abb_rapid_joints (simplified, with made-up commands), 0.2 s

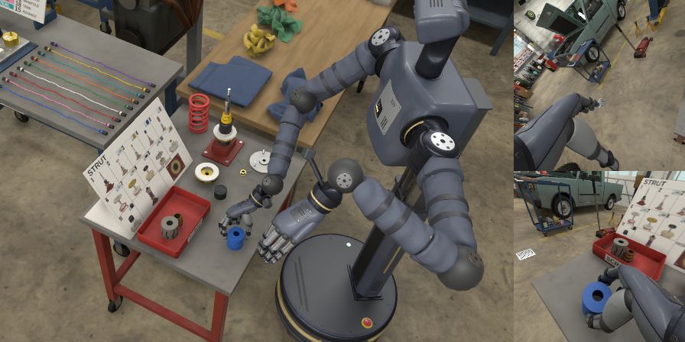R joints 43 7 -97 62 -4 -37 123, 518 92 51, 5 48 -88, 99 -12 0, 52, tips 15 11 124, 23 78 125, 6 79 125, -10 40 63, -21 39 57. L joints 94 84 -70 117 70 -91 55, 470 430 551, 0 0 -100, -91 -42 0, 96, tips 15 12 123, 21 -106 124, 4 -106 125, -13 -107 122, -28 -104 102. Torso joints 860. Base. Camera 694 1038 1512, -14 -64 -76, -99 8 11
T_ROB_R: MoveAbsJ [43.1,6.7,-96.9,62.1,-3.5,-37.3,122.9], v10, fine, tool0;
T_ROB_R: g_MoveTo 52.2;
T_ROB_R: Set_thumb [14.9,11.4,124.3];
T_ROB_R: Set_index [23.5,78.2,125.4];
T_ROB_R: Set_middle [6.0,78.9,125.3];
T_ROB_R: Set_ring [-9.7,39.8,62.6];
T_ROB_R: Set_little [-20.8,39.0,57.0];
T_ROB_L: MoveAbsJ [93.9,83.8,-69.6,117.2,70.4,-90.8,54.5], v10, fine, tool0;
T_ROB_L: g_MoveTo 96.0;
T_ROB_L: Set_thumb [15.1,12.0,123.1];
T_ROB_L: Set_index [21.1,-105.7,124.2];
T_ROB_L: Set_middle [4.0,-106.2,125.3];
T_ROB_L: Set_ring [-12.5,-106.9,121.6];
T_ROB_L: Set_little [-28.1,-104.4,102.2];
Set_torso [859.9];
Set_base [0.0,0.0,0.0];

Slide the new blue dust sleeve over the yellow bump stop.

T_ROB_R: MoveAbsJ [44.4,9.4,-96.0,68.0,-1.7,-40.4,121.5], v150, fine, tool0;
T_ROB_R: g_MoveTo 37.2;
T_ROB_R: Set_thumb [15.9,24.0,123.3];
T_ROB_R: Set_index [23.6,71.0,124.3];
T_ROB_R: Set_middle [6.0,71.9,124.3];
T_ROB_R: Set_ring [-9.7,39.9,60.2];
T_ROB_R: Set_little [-20.0,39.0,54.4];
T_ROB_L: MoveAbsJ [93.9,83.8,-69.6,117.2,70.4,-90.8,54.6], v10, fine, tool0;
Set_base [0.1,0.0,0.0];
